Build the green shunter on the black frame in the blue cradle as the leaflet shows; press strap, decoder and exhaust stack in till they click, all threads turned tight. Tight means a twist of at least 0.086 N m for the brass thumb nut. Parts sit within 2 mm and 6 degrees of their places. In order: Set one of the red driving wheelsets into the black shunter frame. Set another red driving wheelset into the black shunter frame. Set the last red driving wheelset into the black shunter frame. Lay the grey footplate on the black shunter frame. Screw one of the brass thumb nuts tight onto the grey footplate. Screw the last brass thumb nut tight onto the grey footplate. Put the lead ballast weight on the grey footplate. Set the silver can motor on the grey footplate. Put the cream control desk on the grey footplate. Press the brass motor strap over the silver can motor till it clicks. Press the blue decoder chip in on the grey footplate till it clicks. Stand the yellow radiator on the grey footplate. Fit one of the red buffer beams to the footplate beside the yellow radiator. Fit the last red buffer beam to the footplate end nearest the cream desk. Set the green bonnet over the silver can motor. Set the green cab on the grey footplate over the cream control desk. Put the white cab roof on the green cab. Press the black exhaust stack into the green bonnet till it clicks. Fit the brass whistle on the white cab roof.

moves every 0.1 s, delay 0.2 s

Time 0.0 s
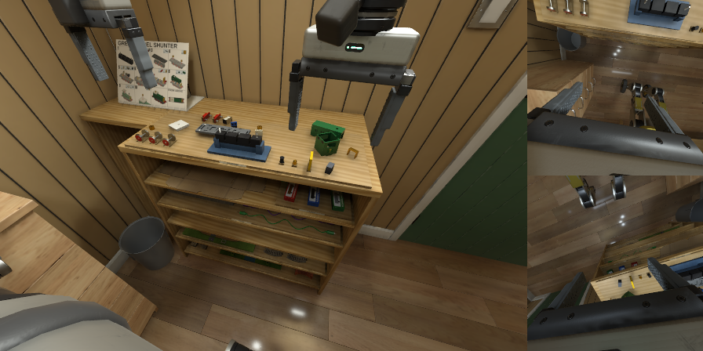C543 R527542316500600500406500535110e583498271 L438532343500600500594500465110e400492284 E521542

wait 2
L498500500
L494500499
L490501499501500499500
L487502499501499498500e491505493
L485502498501499498500e491505491
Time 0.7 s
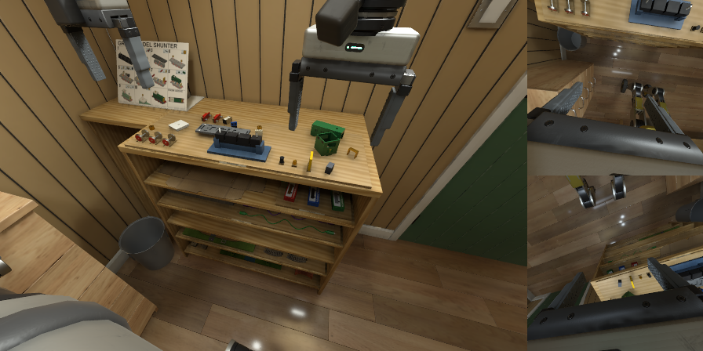C543 R527542316500600500406500535110e583498271 L435532343501600501594499465110e398493283 E521542

L483503497501500498500e489508490
L480505496501501498500e487511489
L479507496501501497500e486513489
L480509496501501497500e485516489
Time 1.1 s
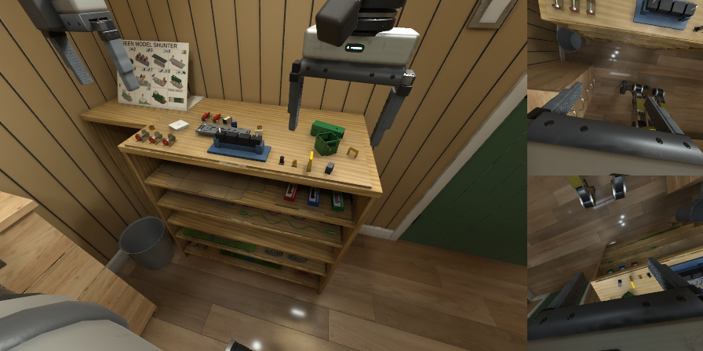C543 R527542316500600500406500535110e583498271 L428534342504600502594497465110e393497279 E521542

L481512496501502496500e485519490
L482515496501503496500e486522491
L486517496501504495500e487524492
L490519497501506495500e488526495
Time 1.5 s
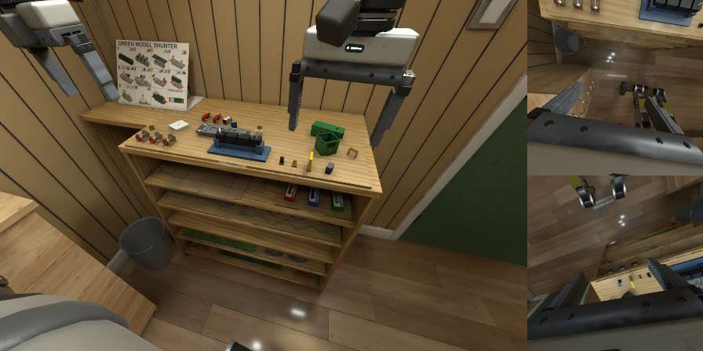C543 R527542316500600500406500535110e583498271 L420539340511599504592492462110e387505274 E521542

L495521499501508495500e490527499
L500523500501509495500e492529501
L505523502501511495500e495529505
L511522503502513495500e497529507
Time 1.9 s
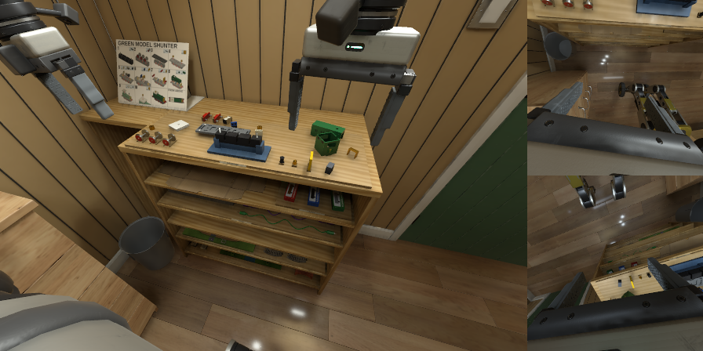C543 R527542316500600500406500535110e583498271 L417548339519598504586485452110e383517273 E521542

L516522503501515495500e500528512
L521520503501517495500e502524515
L525519503501519496500
L528517503501521497500e507520519
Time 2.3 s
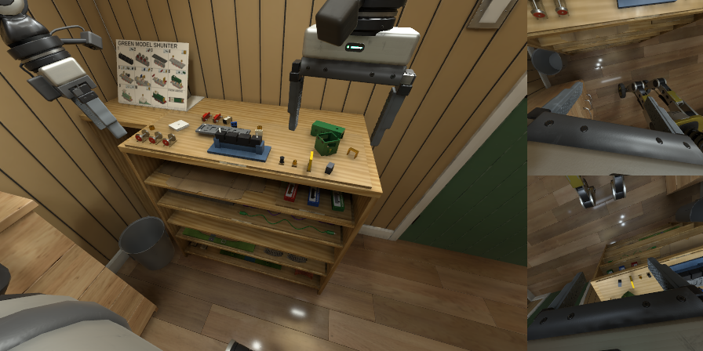C543 R527542316500600500406500535110e583498271 L424557341528596501572480433110e382529278 E521542

Re501497500 L530514503502522498500e510515521
Re500499499 L532510503503522499500e512510521
L532506503503522500500e513507523
L531504502504522501500e514503523
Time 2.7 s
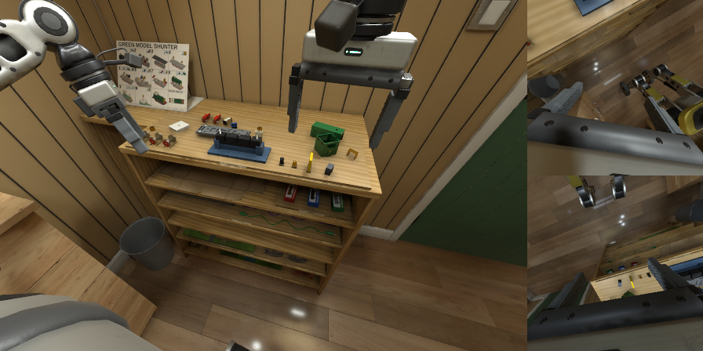C543 R527543316500600500406500535110e583498271 L437564342530595494545481413110e387537287 E521542

L530502502505522502500e514499521
L528499501505521503500e515495521
L526497501505520504500e515492520
Re500500500 L523496501505519505500e515490517
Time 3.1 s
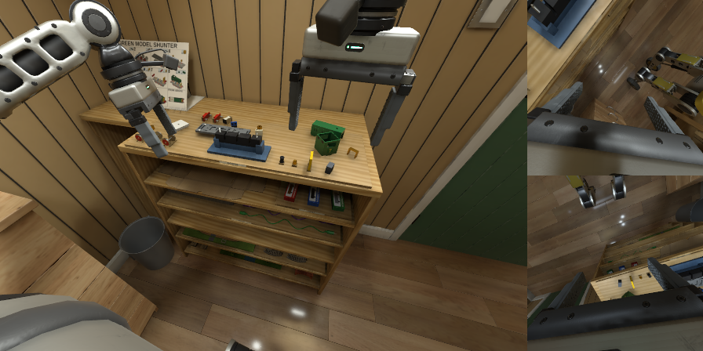C543 R527542316500600500406500535110e583498271 L450564343524597491514488402110e393536296 E521542

Re500500500 L519495501505518506500e514488515
L516495501505516506500e514486513
L514495501504514505500e513486511
L512494501504513505500e511488509
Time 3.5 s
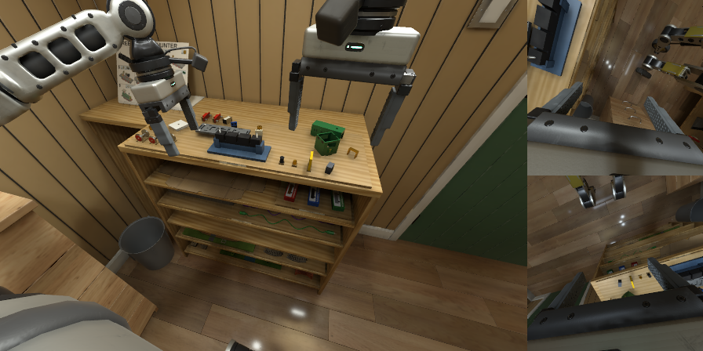C543 R527542316500600500406500535110e583498271 L459562344513599493488495401110e399531303 E521542

L509494501504511505500e509490507
L507495501504509505500e507490505
L505496501503507504500e507489504
L504496500502506503500e504492502
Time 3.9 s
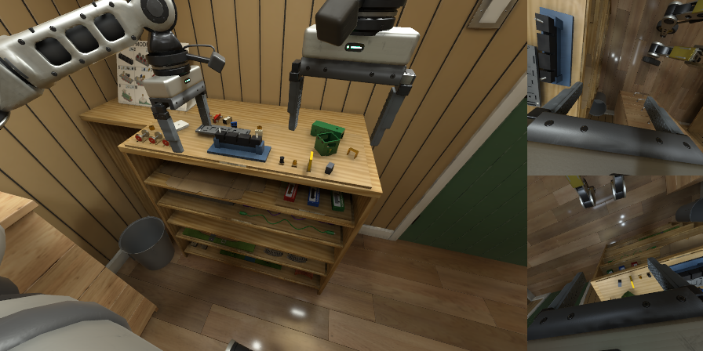C543 R527542316500600500406500535110e583498271 L463560344504600498471499404110e404526307 E521542

L503497500501504502500e505495503
L501498500501502502500
hold
L500500500
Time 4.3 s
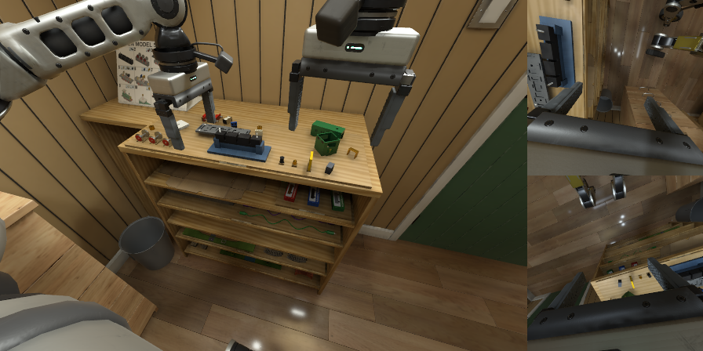C543 R527542316500600500406500535110e583498271 L464559344500600500465500406110e405523308 E521542

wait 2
B500500502
B500500508
B500500517
B500500528
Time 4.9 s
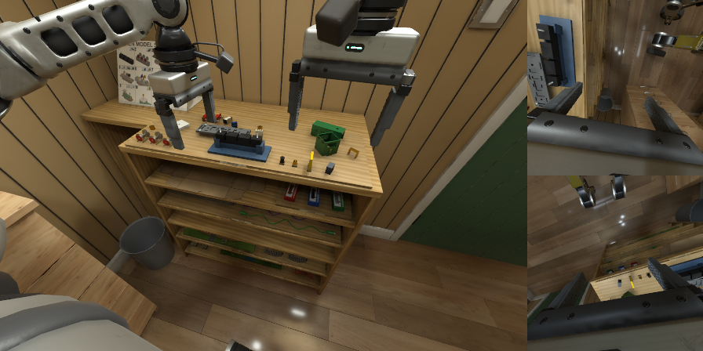C543 R527542316500600500406500535110e583498271 L464559344500600500465500406110e405523308 E521542

R499500500 L499500500 B500500538
B500500547
R499500500 L499500500 B500500555
B500500563
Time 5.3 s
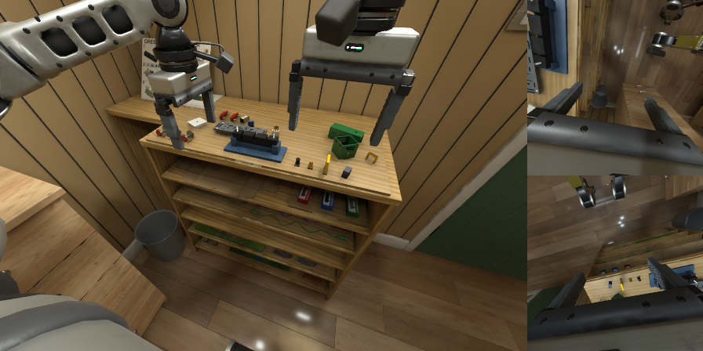C543 R527542316500600500406500535110e583498271 L464559344500600500465500406110e405523308 E521542

R499500500 L499500500 B500500569
B500500573
B500500576
B500500578
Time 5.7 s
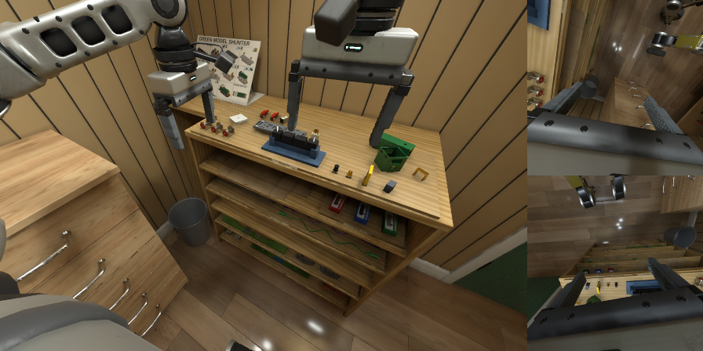C543 R527542316500600500406500535110e583498271 L464559344500600500465500406110e405523307 E521542

B500500579
B500500578
B500500575
B500500571
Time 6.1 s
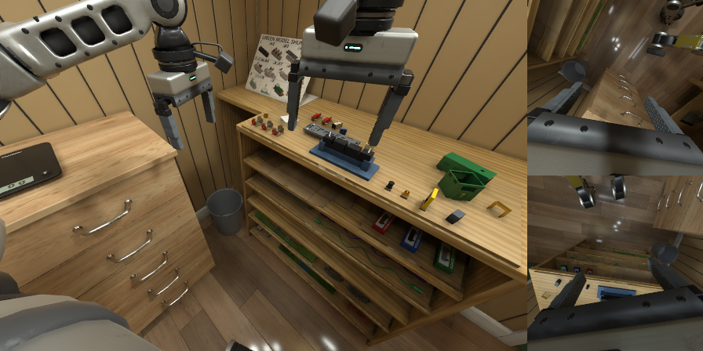C543 R527542316500600500406500535110e583498271 L464559344500600500465500406110e405523307 E521542

B500500566
B500500560
B500500553
B500500544
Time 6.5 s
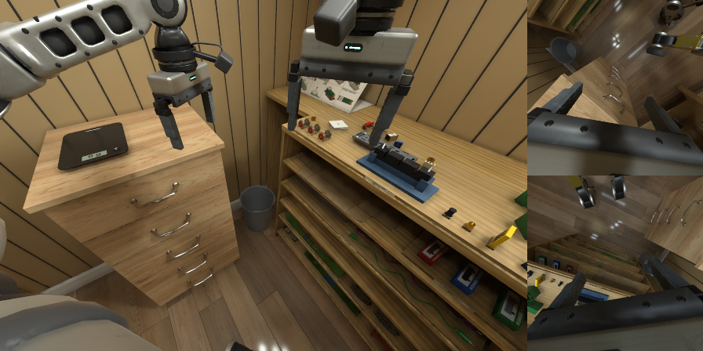C543 R527542316500600500406500535110e583498271 L464559344500600500465500406110e405523307 E521542

R501500500 B500500535
L501500500 B500500525
B500500515
R501500500 L502500500 B501500505
